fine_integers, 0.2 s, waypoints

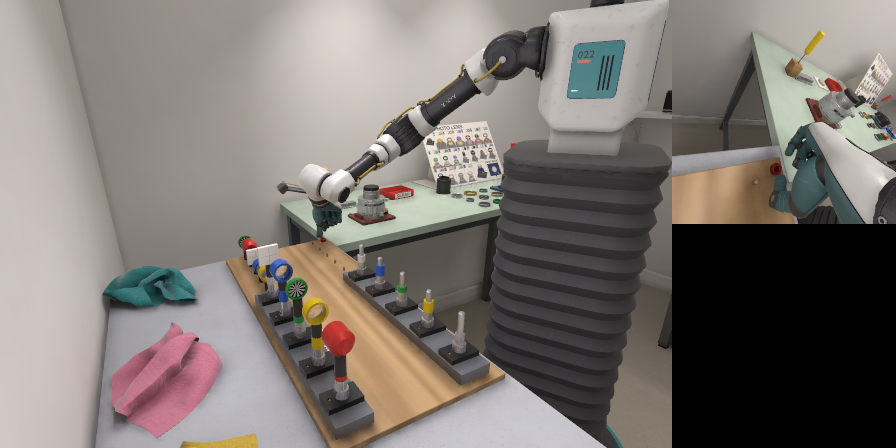R 183 -631 33, 0 0 -100, -94 -35 0, 17, tips 17 25 107, 17 70 108, 6 44 74, -10 40 66, -21 39 60. Base. Camera 1079 12 459, -78 -52 -34, -54 84 -4
18266,-63144,3259,-25767,17931,74,1690,1712,2468,10661,1722,6958,10803,611,4358,7434,-993,4011,6607,-2098,3949,5969,0,0,0

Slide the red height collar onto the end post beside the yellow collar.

18219,-63197,3219,-25781,17912,72,1682,1716,2497,10612,1708,6999,10793,610,4362,7504,-1000,4015,6552,-2145,3965,5979,4,8,1
